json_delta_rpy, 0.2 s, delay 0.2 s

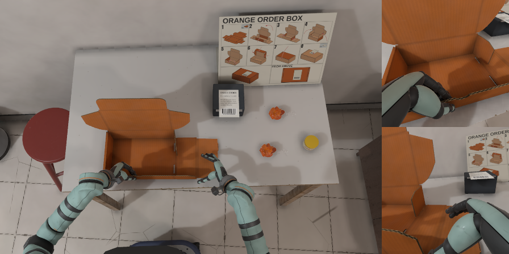R 452 -211 42, 16 77 -62, 98 -20 0, 81, tips 13 -10 103, 17 90 104, 4 90 105. L 430 39 54, -22 -60 -77, -93 -10 34, 0, tips 12 -34 104, 17 -42 103, 5 -48 104. Base. Camera 150 -192 1326, 34 1 -94, -3 -100 -3

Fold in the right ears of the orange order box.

{}
